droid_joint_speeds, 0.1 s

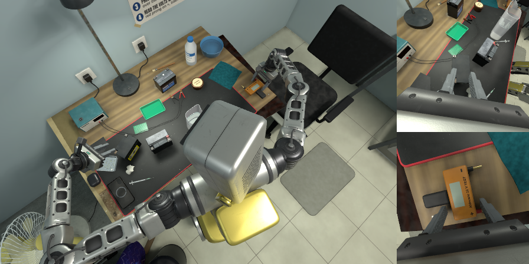R joints 75 48 -97 32 -66 82 -127, 495 -480 22, -7 27 -96, 96 27 0, 76. L joints 42 100 -52 104 -44 58 -70, 388 389 190, 34 -58 -74, -87 -50 0, 30. Torso joints 360. Base. Camera 26 120 1019, 31 -14 -94, -40 -92 0

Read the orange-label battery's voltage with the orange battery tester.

[0.00, 0.00, 0.00, 0.00, 0.00, 0.00, 0.00, 0.67, 0.00, 0.00, 0.00, 0.00, 0.00, 0.00, 0.00, 0.73, 0.000, 0.000, 0.000, 0.00]
